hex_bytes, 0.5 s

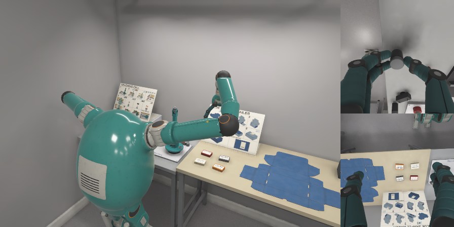R 262 538 1152, -1 100 0, -87 -1 49, 126, tips 0 -75 146, 12 74 147, -12 74 147. L -528 957 1676, 10 99 -6, 50 0 87, 21, tips 0 20 145, 12 -19 146, -12 -17 147. Base. Camera 985, 0 40 92, 100 -1 0

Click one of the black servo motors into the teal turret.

800800800800800800000800800800800800800800800800800800800800800800F8780078D7D280084B7E980084D7D9800800800
